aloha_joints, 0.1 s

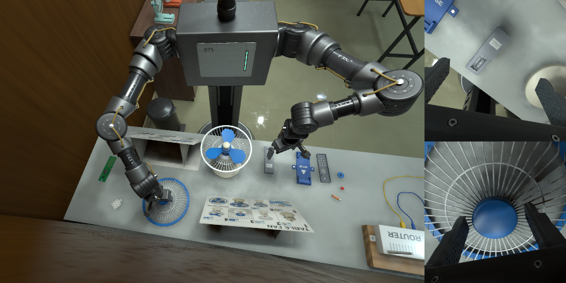R joints 82 26 -120 67 -56 6 135, 589 -304 61, 0 0 -100, -1 -100 0, 72. L joints 106 36 -120 132 -66 -4 -155, 400 250 233, 1 0 -100, 40 -92 0, 110. Torso joints 814. Base. Camera 762 -4 1095, -43 -6 -90, -3 100 -5
[1.857, 0.634, -2.103, 2.304, -1.150, -0.071, -2.705, 1.00, 1.428, 0.452, -2.102, 1.167, -0.974, 0.097, 2.357, 0.65, 0.814, 0.000, 0.000, 0.000]

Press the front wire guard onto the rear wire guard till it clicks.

[1.857, 0.634, -2.103, 2.304, -1.150, -0.071, -2.705, 1.00, 1.428, 0.457, -2.101, 1.172, -0.969, 0.094, 2.357, 0.65, 0.814, 0.000, 0.000, 0.000]
